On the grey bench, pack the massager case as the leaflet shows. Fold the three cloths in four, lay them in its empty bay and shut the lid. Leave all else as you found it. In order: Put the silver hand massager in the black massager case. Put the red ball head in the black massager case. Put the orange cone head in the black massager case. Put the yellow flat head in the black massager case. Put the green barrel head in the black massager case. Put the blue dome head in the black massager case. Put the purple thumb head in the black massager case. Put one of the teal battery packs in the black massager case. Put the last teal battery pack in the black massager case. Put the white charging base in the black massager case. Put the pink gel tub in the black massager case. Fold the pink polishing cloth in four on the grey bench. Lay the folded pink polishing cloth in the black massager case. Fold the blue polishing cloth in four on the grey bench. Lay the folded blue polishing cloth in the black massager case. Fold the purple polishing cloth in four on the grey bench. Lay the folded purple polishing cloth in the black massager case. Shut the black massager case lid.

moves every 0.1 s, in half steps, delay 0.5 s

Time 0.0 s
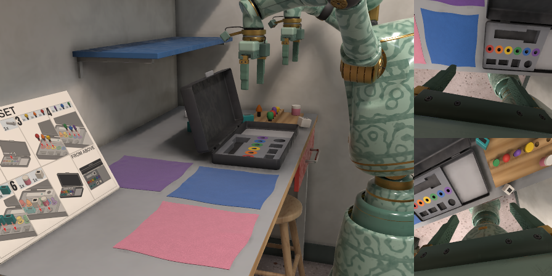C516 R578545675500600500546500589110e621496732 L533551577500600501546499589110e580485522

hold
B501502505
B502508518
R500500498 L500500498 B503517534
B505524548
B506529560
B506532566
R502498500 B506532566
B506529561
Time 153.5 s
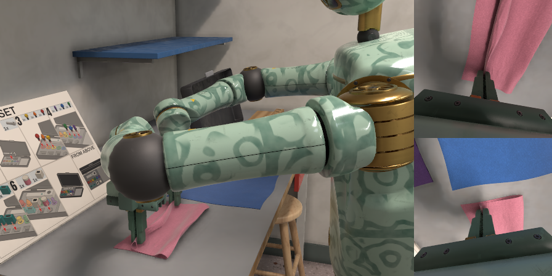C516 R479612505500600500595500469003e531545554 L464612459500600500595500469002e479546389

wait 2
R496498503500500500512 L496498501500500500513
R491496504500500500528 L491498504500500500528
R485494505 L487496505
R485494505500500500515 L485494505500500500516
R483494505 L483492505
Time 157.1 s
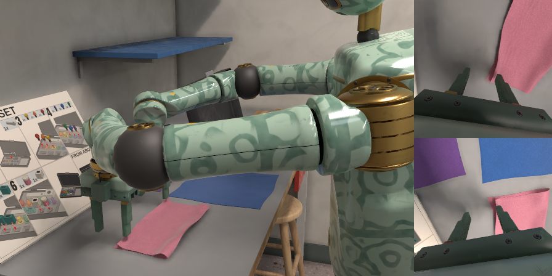C516 R466607509500600500597500476055e527541548 L451606462500600501595500469055e478544393

R517488495502466500500 L529476464
R517492495500466500500 L531480461500500498497
R515496495498466500500 L531480463
R515498495498466500500 L532482465
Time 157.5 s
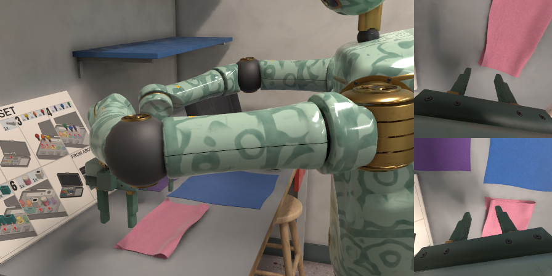C516 R469603508499600500600501502052e528538551 L456598454499600501595501469051e479538383

R515498495500466500500 L533482463
R515498495500466500500 L535482462
R515500493498466500500 L535484462
R515502495498466502500 L535486462
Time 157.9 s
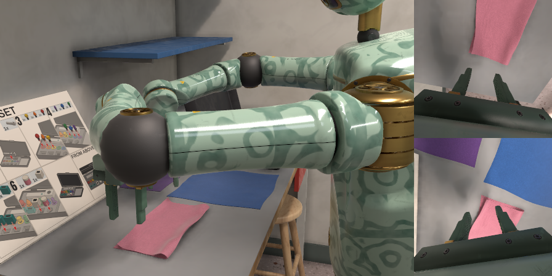C516 R473601507500600500596500528052e529535552 L463593446500600501595501469048e481535374

R515502495498466502500 L535486462
R515502495498466500500e505506507 L537486462
R517504495498466500500 L539488462
R517506495498466500500 L541490461
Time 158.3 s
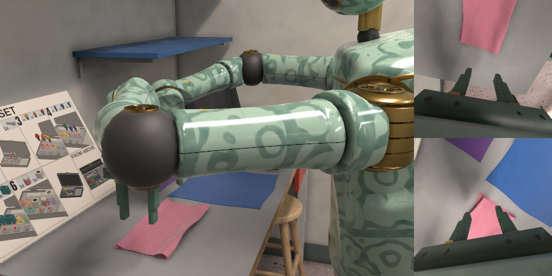C516 R476601506499600499585501552052e530534554 L470589438500600501595501469048e484533365

R515506495498468500500 L541490461500500498497
R515508495498468502500 L543492461
R515510493500466502500 L543494461
R515512495500466500500 L545496460
